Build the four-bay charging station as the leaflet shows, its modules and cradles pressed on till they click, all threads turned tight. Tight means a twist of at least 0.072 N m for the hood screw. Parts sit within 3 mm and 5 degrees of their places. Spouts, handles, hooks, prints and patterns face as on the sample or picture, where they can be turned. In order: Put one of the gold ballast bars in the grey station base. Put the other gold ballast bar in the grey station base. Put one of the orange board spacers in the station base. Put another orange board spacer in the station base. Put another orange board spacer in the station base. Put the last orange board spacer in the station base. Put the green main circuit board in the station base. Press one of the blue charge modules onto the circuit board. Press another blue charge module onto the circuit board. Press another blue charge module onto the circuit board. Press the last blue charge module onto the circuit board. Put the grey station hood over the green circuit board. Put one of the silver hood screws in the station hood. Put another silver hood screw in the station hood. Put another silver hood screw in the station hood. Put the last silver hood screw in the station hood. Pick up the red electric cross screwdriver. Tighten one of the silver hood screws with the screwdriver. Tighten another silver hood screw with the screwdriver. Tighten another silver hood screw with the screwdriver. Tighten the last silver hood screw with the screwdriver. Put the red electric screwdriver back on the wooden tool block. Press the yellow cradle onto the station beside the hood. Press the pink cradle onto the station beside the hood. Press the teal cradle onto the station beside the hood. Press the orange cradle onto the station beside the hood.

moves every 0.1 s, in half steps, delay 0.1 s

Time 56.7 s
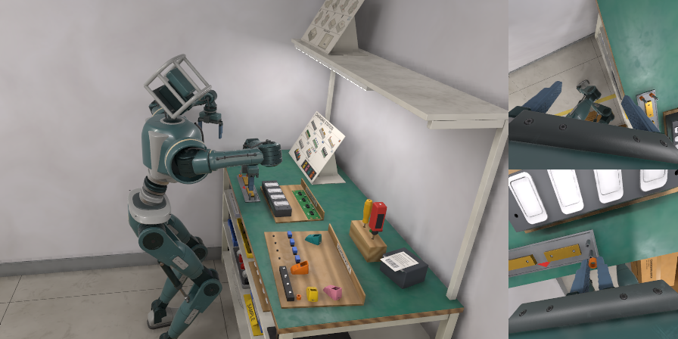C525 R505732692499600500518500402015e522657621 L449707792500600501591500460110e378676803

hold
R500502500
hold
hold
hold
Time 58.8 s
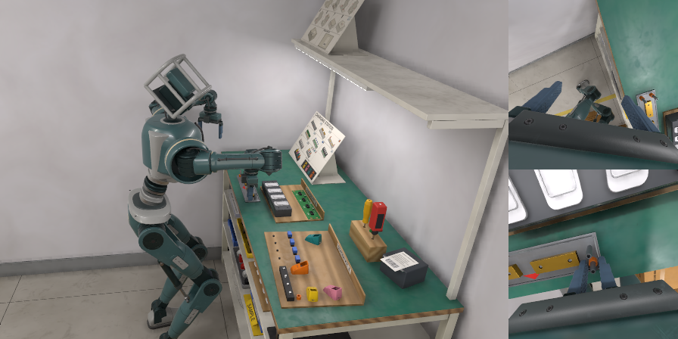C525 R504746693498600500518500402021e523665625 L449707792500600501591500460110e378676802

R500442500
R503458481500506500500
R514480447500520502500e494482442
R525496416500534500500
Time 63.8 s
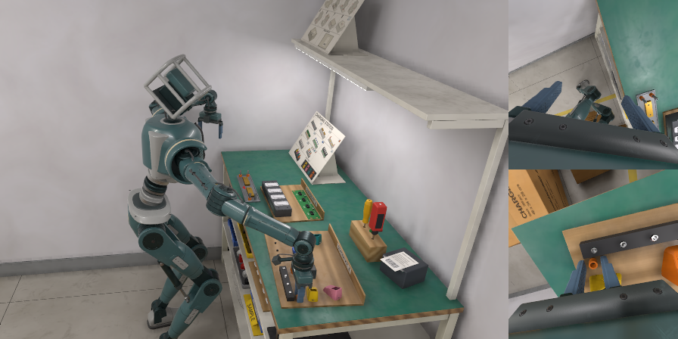C525 R549747528501600501489499599024e481672554 L449707792500600501591500460110e378676803

hold
hold
R500500500500500500496
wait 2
R500474500
R498450509
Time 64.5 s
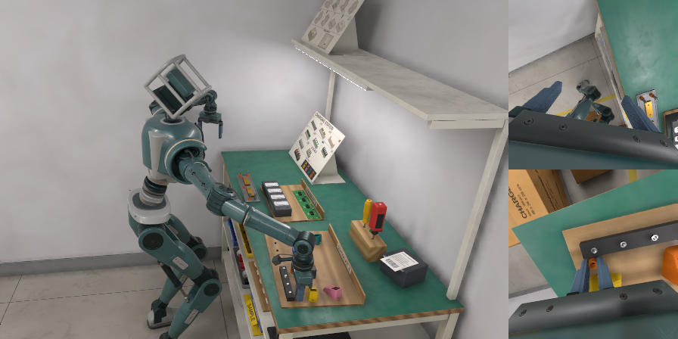C525 R549747528501600501489499599015e481672554 L449707792500600501591500460110e378676803

R490448550
R478460594
R475476617
R474486620500498502500
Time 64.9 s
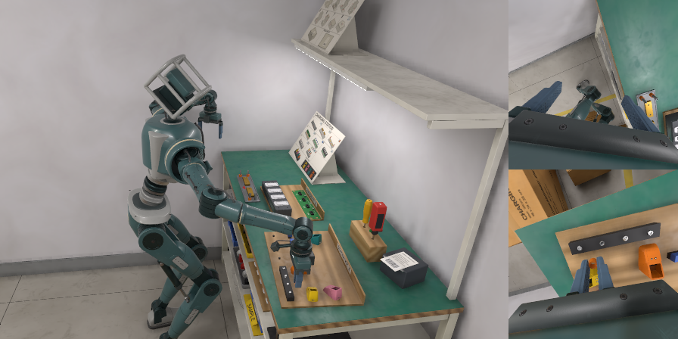C525 R547739535501600501489499599015e473673550 L449707792500600501591500460110e378676803

R472496620
R472498620
R474498622
R474496622502498501500
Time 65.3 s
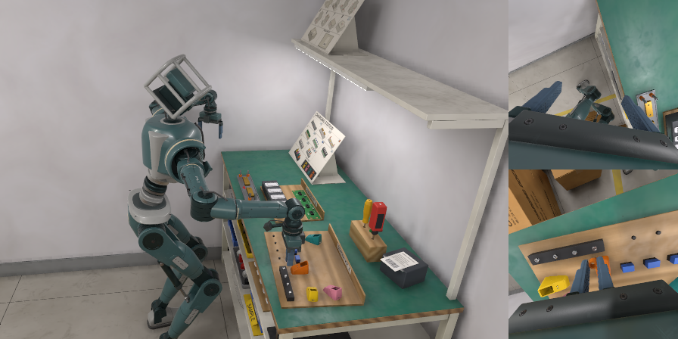C525 R541735563501600500488500599015e467674548 L449707792500600501591500460110e378676803

R472496620
R472498620
R474498620500498502500
R474496620
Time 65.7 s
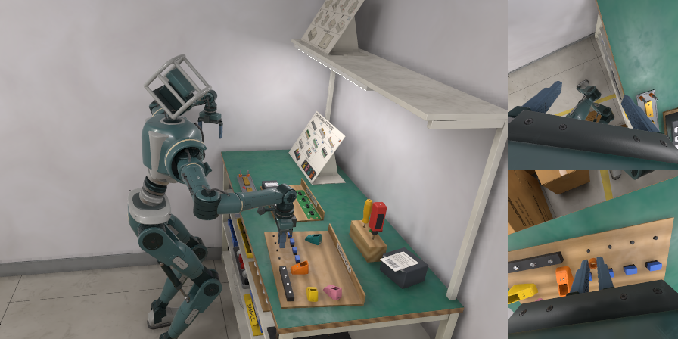C525 R535734587500600501487499599015e471673549 L449707792500600501591500460110e378676803

R474496620502498500500
R474496620502498500500e563478532 Le500500502
R473496618e570470540
R475494617500498500500
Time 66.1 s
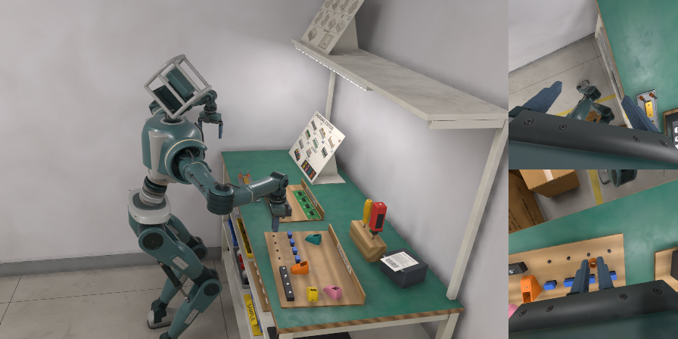C525 R529734612500600501485499599015e482670554 L449707792500600501591500460110e378676803

R473496618
R474496620
R473496618502498501500e578472584
R473496618
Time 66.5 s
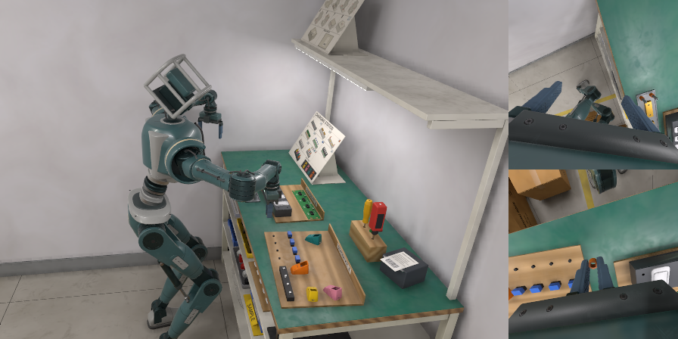C525 R524733637500600500484500599015e500664567 L449707792500600501591500460110e378676803

R475494617
R473494618500498500500
R473494618
R475496617e541484618
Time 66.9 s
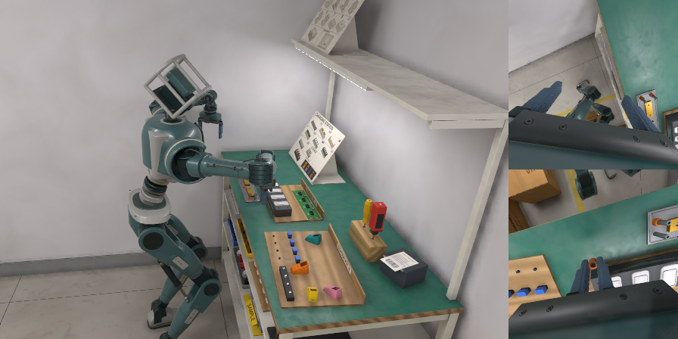C525 R518732661499600500483500599015e514660589 L449707792500600501591500460110e378676803

R476498611
R479498600
R481504581502498500500
R487510563
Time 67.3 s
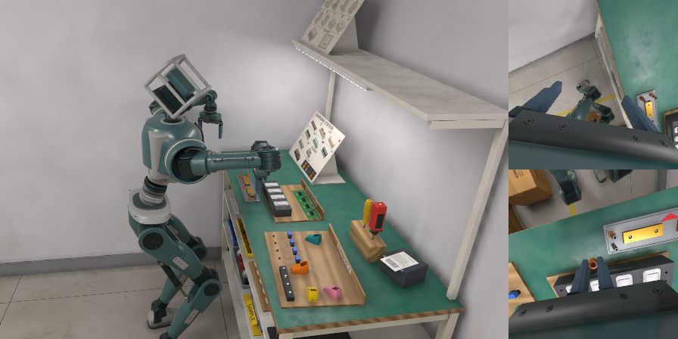C525 R513731684499600500483500598015e521658612 L449707792500600501591500460110e378676803

R491514539
R495516520
R499512506
hold
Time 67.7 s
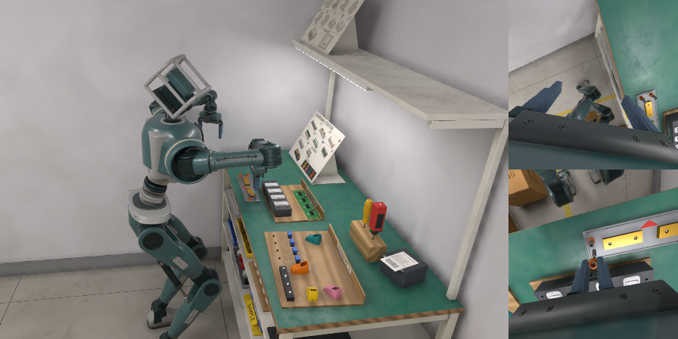C525 R511734694499600500482500598015e522660622 L449707792500600501591500460110e378676803

R500500500
hold
R500504500
R502526500
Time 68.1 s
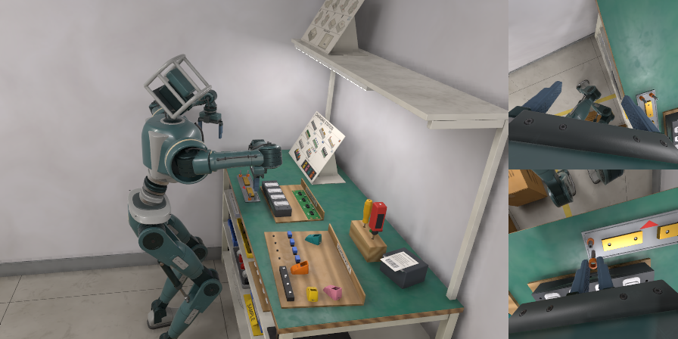C525 R511734694499600500482499598015e522660622 L449707792500600501591500460110e378676803

R502550500
R500552500
R500542500
R498536500
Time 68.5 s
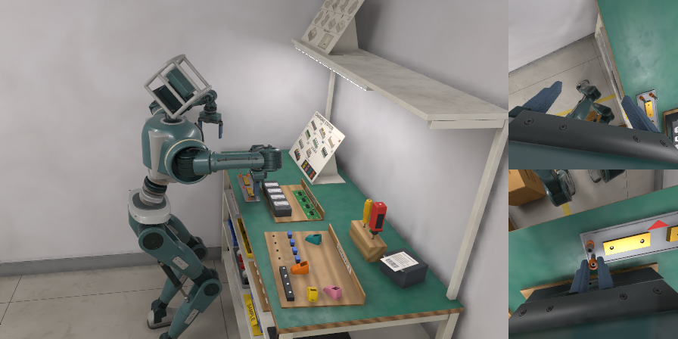C525 R511741694499600500482499598016e523664623 L449707792501600501591500460110e378676803

R500522500
R500510500
hold
hold
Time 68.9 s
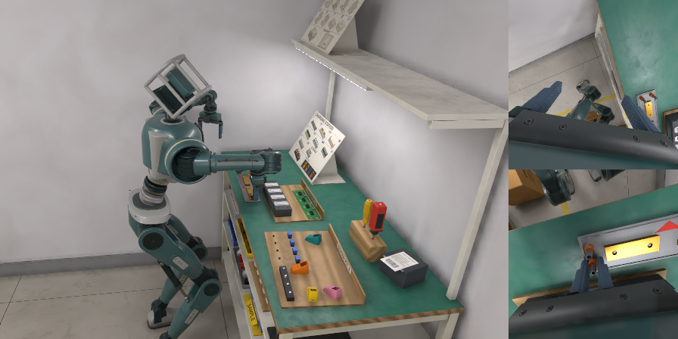C525 R511747694499600500482499598015e523667624 L449707792500600501591500460110e378676803

hold
R500500500500500500510
R500500500500500500506
hold
hold
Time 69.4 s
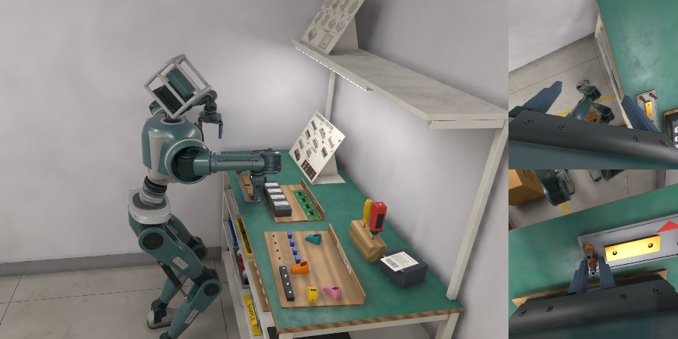C525 R511747694499600500482500598021e523667624 L449707792500600501591500460110e378676803

R500484500
R500460500
R500438500500500500540
R500428498500500500540e495456489
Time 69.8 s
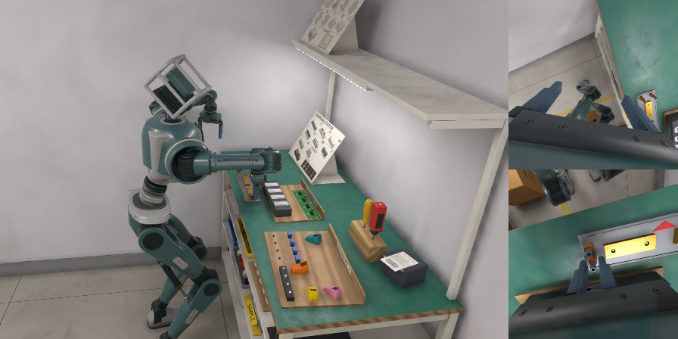C525 R511743694499600501482499598021e523665623 L449707792500600501591500460110e378676803

R514440499500500500540
R536468497500500500540
R566490494500500502540
R595494491500500500540
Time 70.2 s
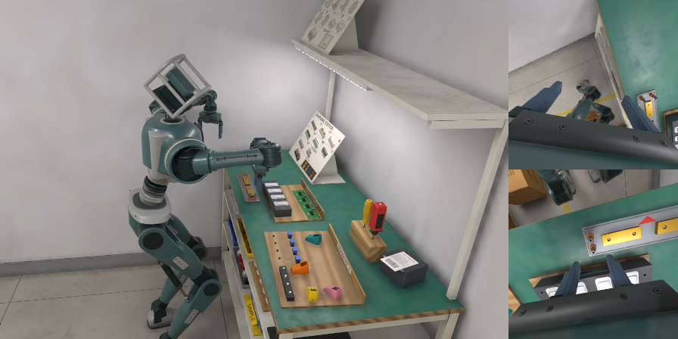C525 R515731694499600501482499598053e522659621 L449707792501600501591500460110e378676803

R613492491500500500535
R619494491500498500500
R621500491
R619502491
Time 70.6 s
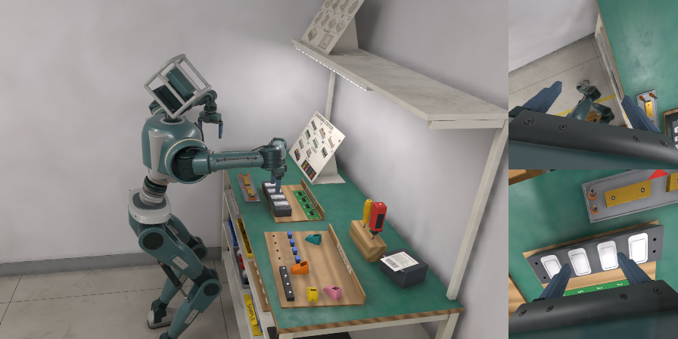C525 R537730692499600501481499598089e522661620 L449707792501600501591500460110e378676803

R615506490
R609512492500498498500
R591526492
R567540496
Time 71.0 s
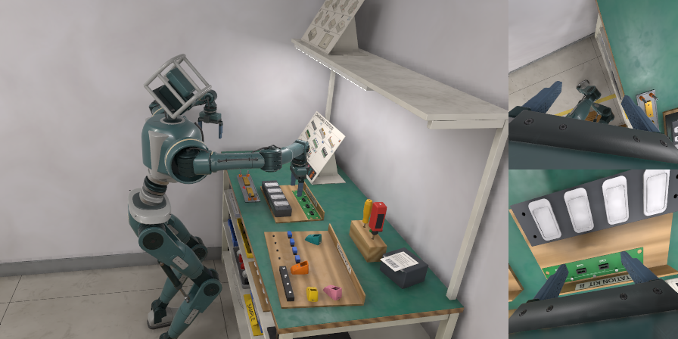C525 R561731690499600501480499598097e523665627 L449707792501600501591500460110e378676803

R541544498
R519538502
R506526501
R500514502
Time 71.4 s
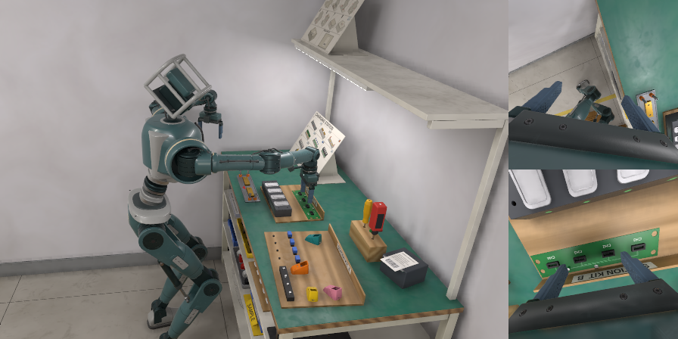C525 R571739689499600501480499598097e522671634 L449707792500600501591500460110e378676803

hold
hold
hold
R496504499
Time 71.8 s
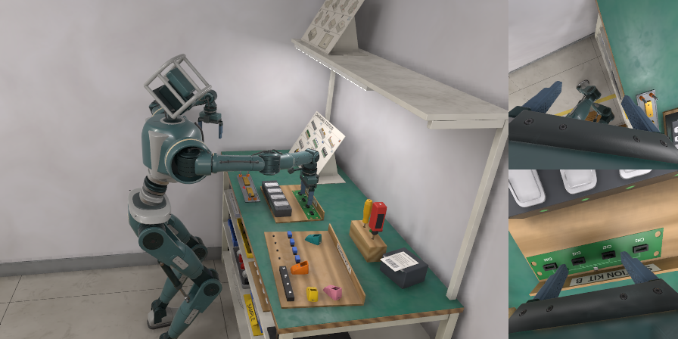C525 R571741689499600501480499598097e522672634 L449707792500600501591500460110e378676803

R491510498
R493520498
R498526499
R500524500
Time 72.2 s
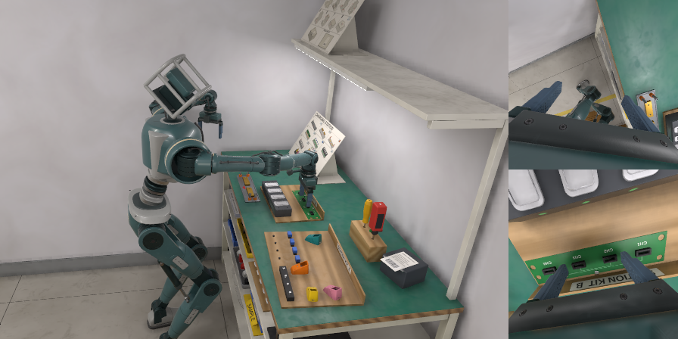C525 R570744689500600501480499598097e522673633 L449707792500600501591500460110e378676803

R500518500
R500510500
hold
hold
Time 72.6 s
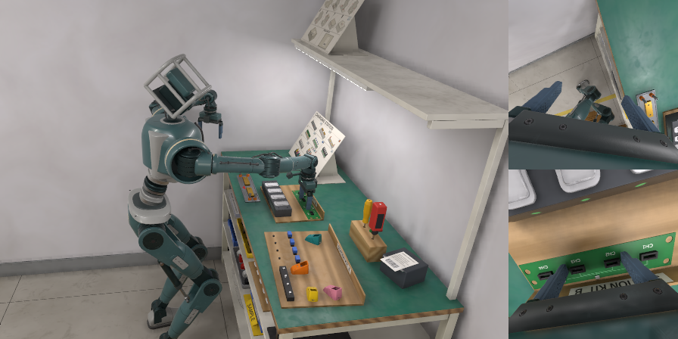C525 R570747689499600501480499598097e522675633 L449707792500600501591500460110e378676803

R500500500500502500481
hold
hold
hold
hold
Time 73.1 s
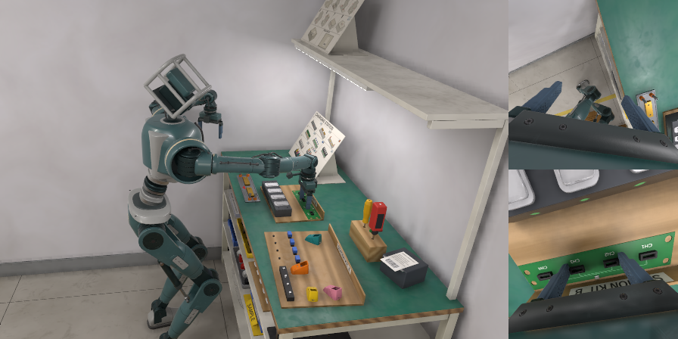C525 R570747689500600501481499598088e522675633 L449707792500600501591500460110e378676803

hold
R500472500
R497444503
R480418509
R457414519
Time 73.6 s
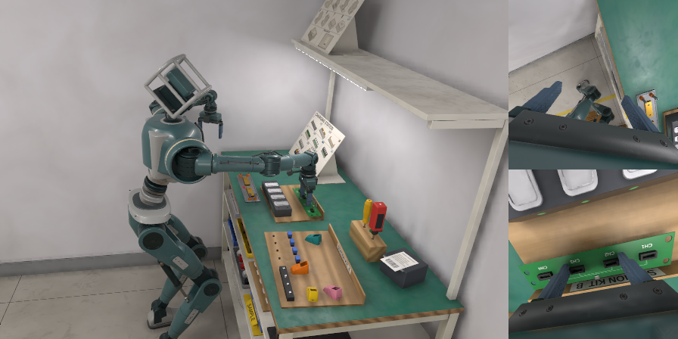C525 R570742689500600501481499598088e522672632 L449707792500600501591500460110e378676803

R431428529e500448482
R407454539e496456484
R392480545
R388494546
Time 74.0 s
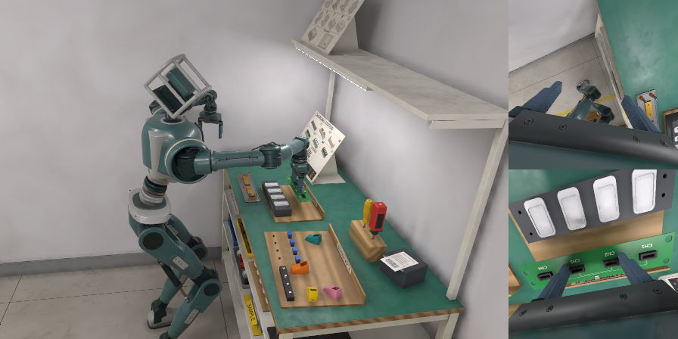C525 R556727695500600501481499598088e522662628 L449707792500600501591500460110e378676803

R388500548
R388500548
R388500548
R388500548
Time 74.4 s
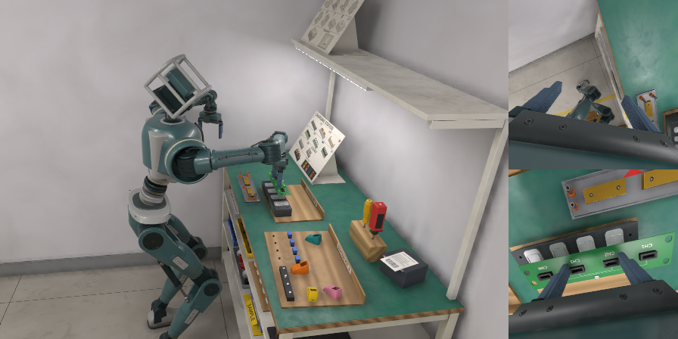C525 R533727704500600500481499598088e522659631 L449707792500600501591500460110e378676803

R388500548
R390500548500502502500
R394504545
R403510540
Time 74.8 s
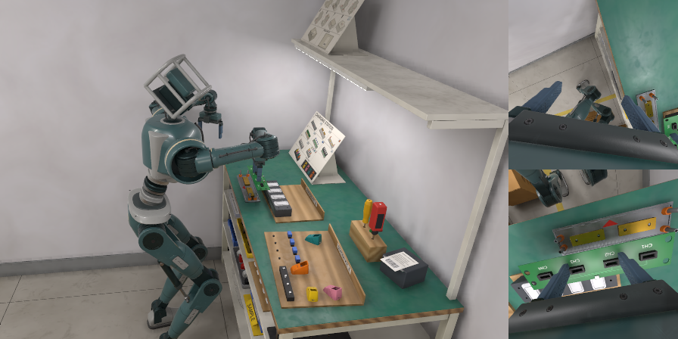C525 R509727714499600500481500598088e520657641 L449707792500600501591500460110e378676803

R422520534
R442528525500500500500
R466532514
R485528506
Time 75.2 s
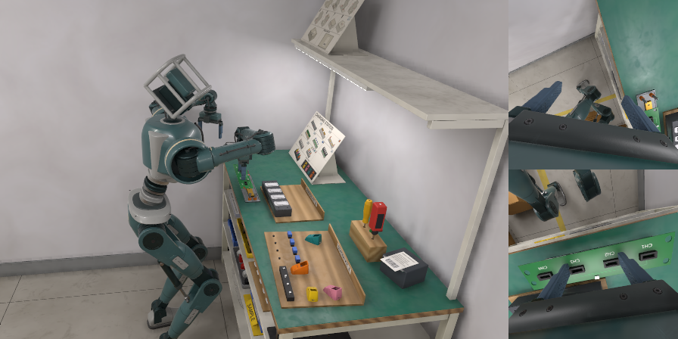C525 R492730721499600500482500598088e516659652 L449707792500600501591500460110e378676803

R497516503
R500506500
hold
hold
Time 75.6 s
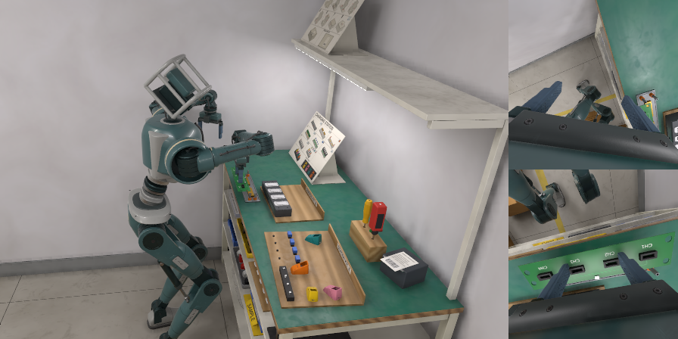C525 R490734722499600500482500598088e516661654 L449707792500600501591500460110e378676803

R519500503
R537500507
R545502507500502502500
R543506506
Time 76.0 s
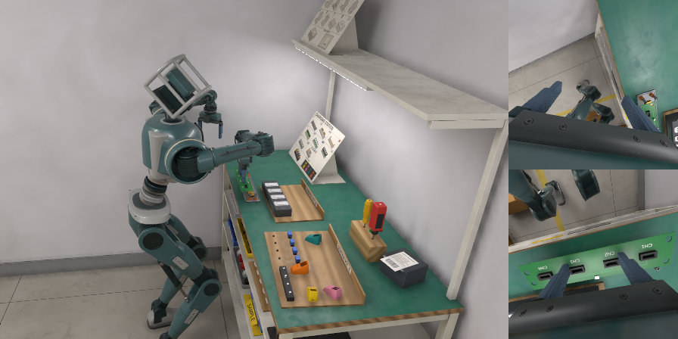C525 R495734723499600500482500598088e516661654 L449707792500600501591500460110e378676803

R532512504
R519516503
R509512502
R502506501
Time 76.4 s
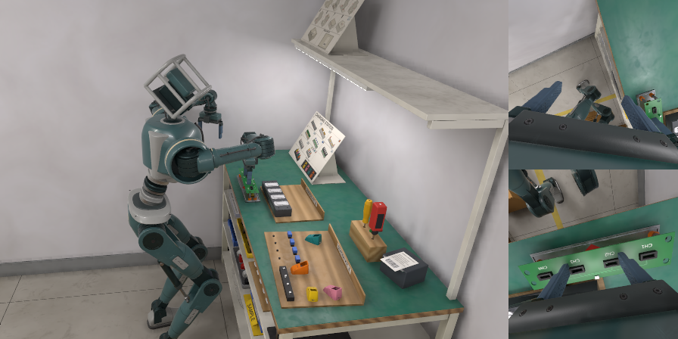C525 R501737724498600500482499598088e517663653 L449707792500600501591500460110e378676803

R500512500
R500524500
R500528500
R500524500
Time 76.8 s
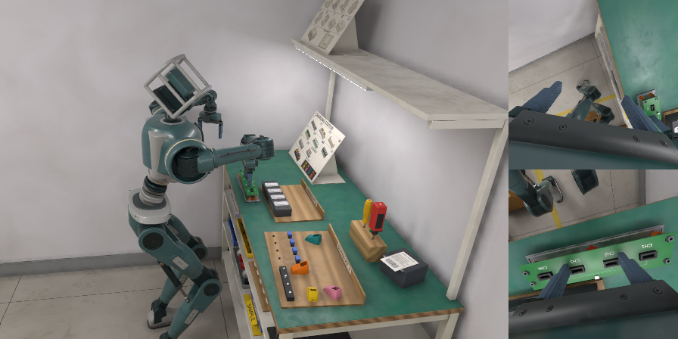C525 R501740724498600501482499598088e517665653 L449707792501600501591500460110e378676803

R500516500
R500510500
R500506500
hold
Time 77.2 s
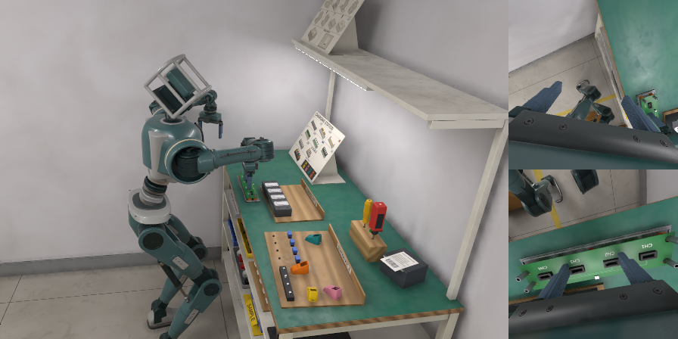C525 R501744724498600501482499598088e517667654 L449707792500600501591500460110e378676803

hold
hold
R500500500500500500510
R500500500500500500507
hold
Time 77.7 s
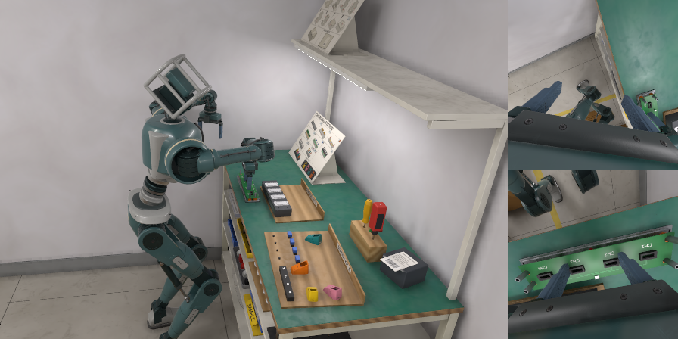C525 R501744724498600500482499598088e516667654 L449707792500600501591500460110e378676803

hold
R500484500
R500458500e499468496
R507440480500500500460e506458476
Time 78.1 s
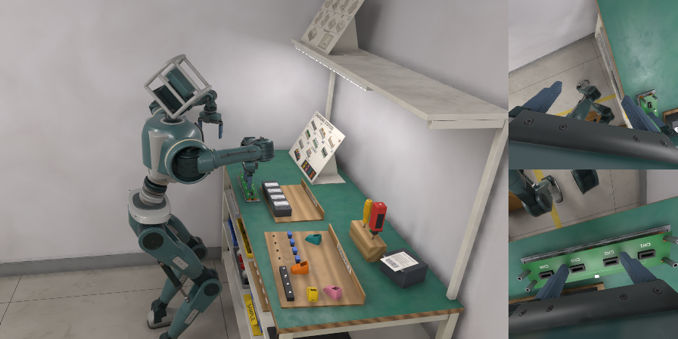C525 R501743724498600500482499598095e517667654 L449707792500600501591500460110e378676803

R523438445498502500460
R538452412500502500460
R546472396500502500461
R549490389
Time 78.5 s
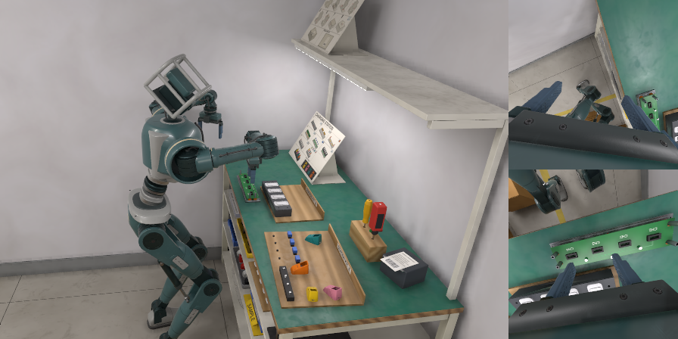C525 R507731711498600501483499599063e520659642 L449707792501600501591500460110e378676803

R548498387498502500500
R546500388498504500500
R549500389
R549502389500502500500
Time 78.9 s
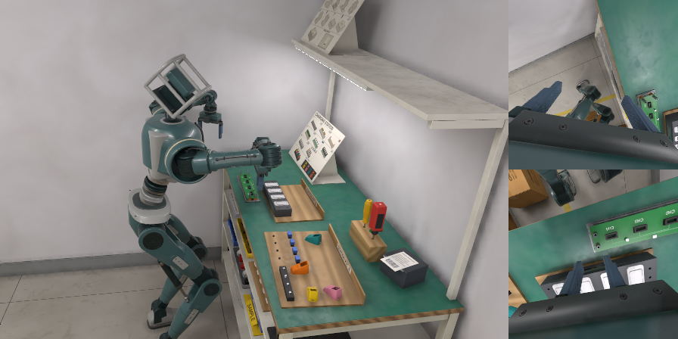C525 R516730688498600501485499599038e522657618 L449707792501600500591500460110e378676803

R549502389500502500500e475502389
R548500387500504500500e466500397
R547500390
R547500390498504499500
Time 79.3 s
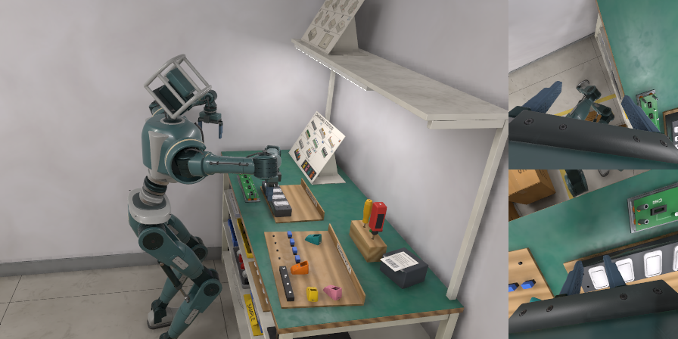C525 R527730665498600502487498599038e517658595 L449707792501600500591500460110e378676803

R548500387
R548500387
R549500389500502500500
R548506393500504500500e453512442
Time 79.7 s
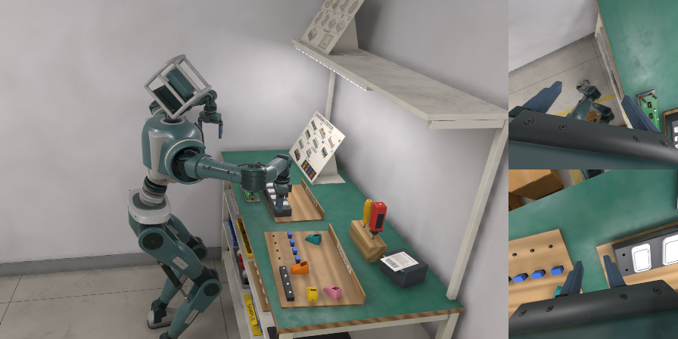C525 R537730642499600501489499599038e507661576 L449707792501600501591500460110e378676803

R543514399e460510456
R535526417
R526538440498502499500
R516542465
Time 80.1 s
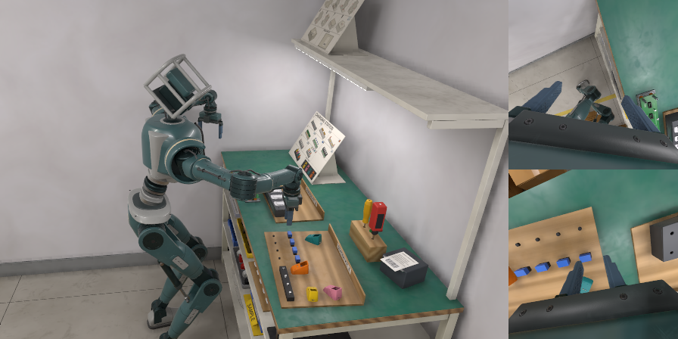C525 R545734623499600502490498600038e498664566 L449707792501600501591500460110e378676803

R506536484
R501524496500500500500
hold
hold
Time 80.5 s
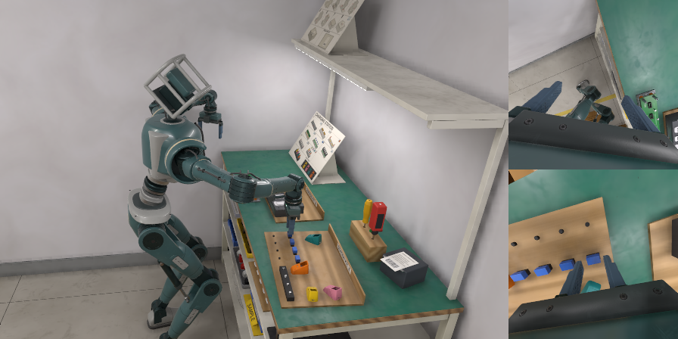C525 R546740619499600501491499600038e498666565 L449707792500600501591500460110e378676803

hold
hold
R502502500500498500500
R504508499500496500500
R502516500
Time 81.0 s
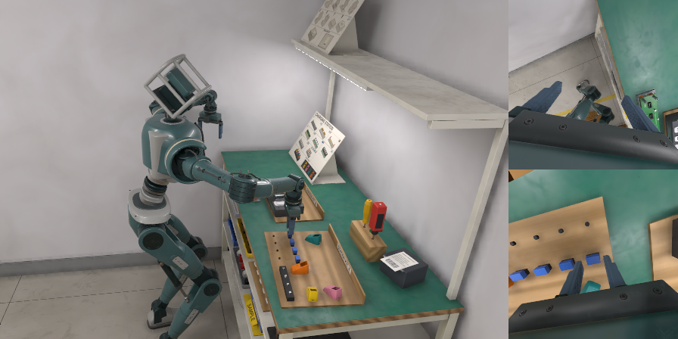C525 R547741619499600501490499600038e498667566 L449707792500600501591500460110e378676803

R500522500
R500522500
R500518500
hold
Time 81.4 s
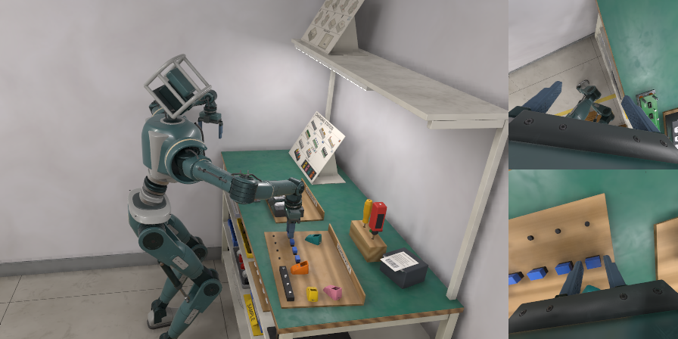C525 R547745619499600501489499599038e499667566 L449707792500600501591500460110e378676803

hold
hold
R500500500500500500462
hold
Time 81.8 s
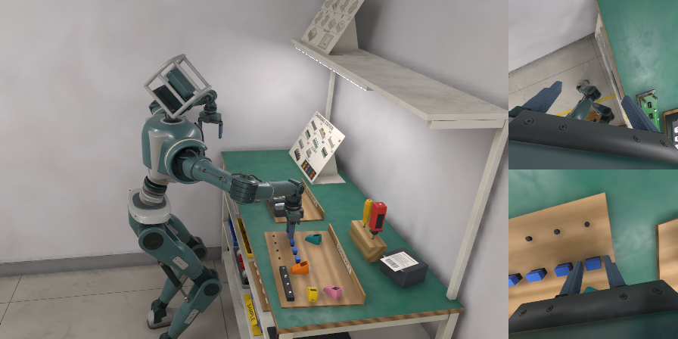C525 R547746619499600501489499599036e499668566 L449707792500600501591500460110e378676803

hold
hold
hold
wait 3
R500472500
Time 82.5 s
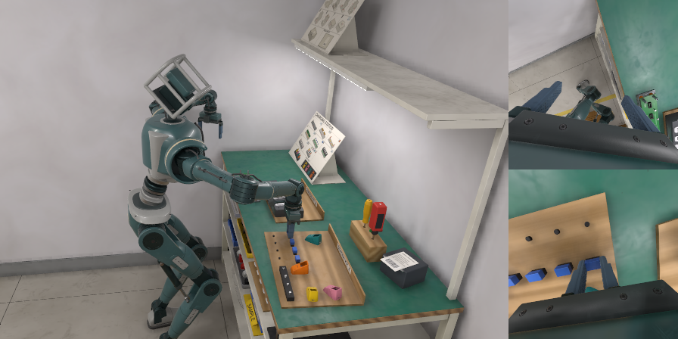C525 R547746619499600501489499599025e499668566 L449707792500600501591500460110e378676803

R499442504
R492418525500498500500
R481414550500498500500
R471434581e526468529
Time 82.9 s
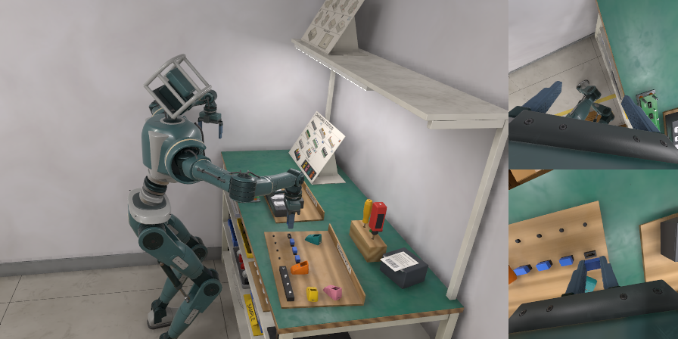C525 R546733622500600501489499599025e498666566 L449707792500600501591500460110e378676803

R461462602
R456486612500498500500
R456496614
R456500616500498502500e550478576
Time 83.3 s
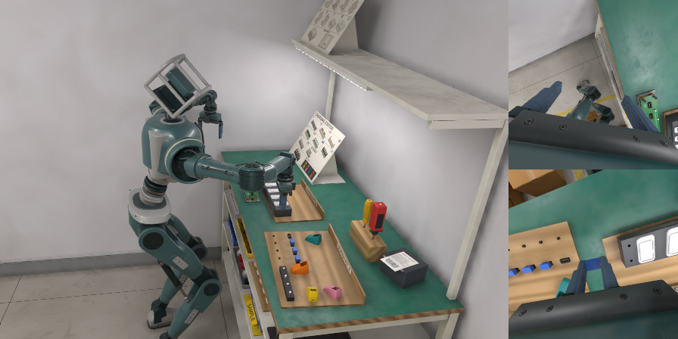C525 R537726643500600500488500599025e505660574 L449707792500600501591500460110e378676803

R457500618500498502500
R456500616
R456500616502498500500
R456500614
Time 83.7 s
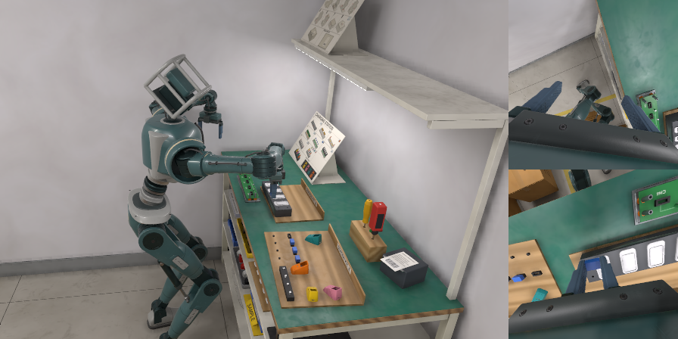C525 R529726664499600500487500599025e515656593 L449707792500600501591500460110e378676803

R456500616502498500500e525490609
R456500616500496500500e517490611
R456500616e508494617
R456500614
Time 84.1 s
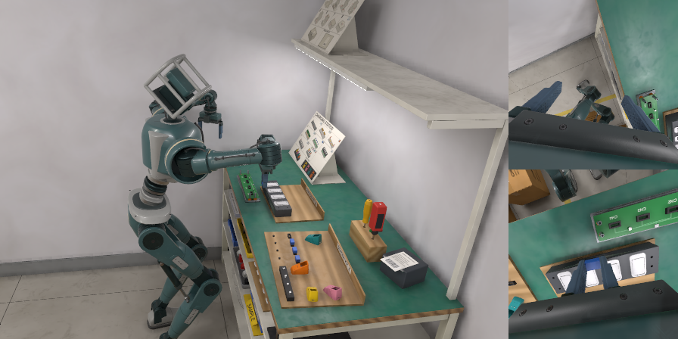C525 R520726688499600500485500599025e521655615 L449707792500600501591500460110e378676803

R456500614502498500500
R456500616
R456500616502498500500
R456500616
